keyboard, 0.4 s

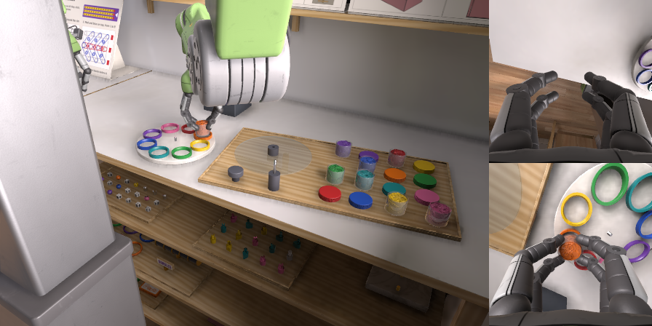R -111 424 909, 0 100 0, -99 0 -16, 16, tips 19 -16 146, 18 16 146, -18 17 146, -18 -17 146. L -463 342 950, 0 100 0, 96 0 -29, 40, tips 18 28 147, 18 -28 147, -18 -28 146, -18 28 147. Base. Camera 1277, 0 52 86, 100 -1 0

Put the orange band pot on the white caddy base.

R> f11 x15 index 0 1 0 ring 0 -1 0
